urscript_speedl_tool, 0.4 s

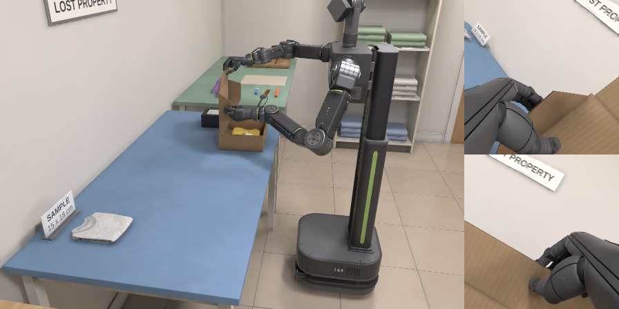R -35 468 1961, -64 75 -18, -77 -63 13, 0, tips 14 32 103, 20 44 105, 3 42 104, -8 36 47, -19 35 42. L -18 598 1793, -67 0 74, 74 0 67, 35, tips 13 -16 105, 19 -64 105, 5 -63 105, -8 -34 56, -18 -33 50. Base. Camera 821, 0 42 91, 100 1 0

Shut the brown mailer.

speedl(in_tool([0.002, -0.024, -0.011, -0.33, 0.00, -0.10]), a=5) # right
rq_move(255) # right
set_thumb([0.003, 0.012, -0.012]) # right
set_index([-0.001, -0.005, -0.005]) # right
set_middle([0.000, -0.008, -0.007]) # right
set_ring([0.000, 0.000, 0.000]) # right
set_little([0.000, 0.000, 0.000]) # right
speedl(in_tool([0.000, 0.000, 0.000, 0.00, 0.00, 0.00]), a=5) # left
rq_move(144) # left
set_thumb([0.000, 0.000, 0.000]) # left
set_index([0.000, 0.000, 0.000]) # left
set_middle([0.000, 0.000, 0.000]) # left
set_ring([0.000, 0.000, 0.000]) # left
set_little([0.000, 0.000, 0.000]) # left
set_base([0.000, 0.000, 0.000])
